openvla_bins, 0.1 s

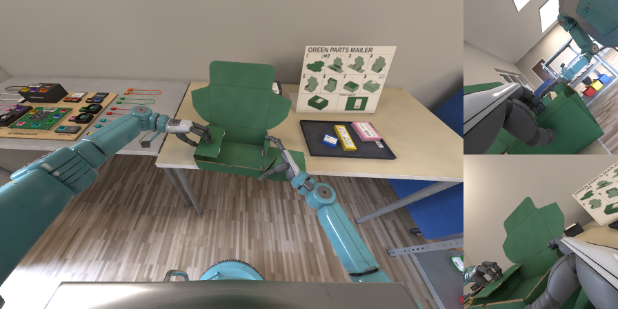R 104 8 558, -96 -11 26, 22 -88 42, 96, tips 15 -36 106, 22 129 108, 10 131 108. L -113 -45 592, 61 53 59, -79 32 53, 40, tips 15 -19 124, 21 -74 125, 4 -75 124. Base. Head 0 52. Camera 1318, 0 -62 -79

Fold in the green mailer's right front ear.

129 128 128 127 128 129 255 128 129 128 128 128 128 128 128 128 128 128 128 128 128 128 101 129 127 128 128 128 128 128 128 128 128 128 128 128 128
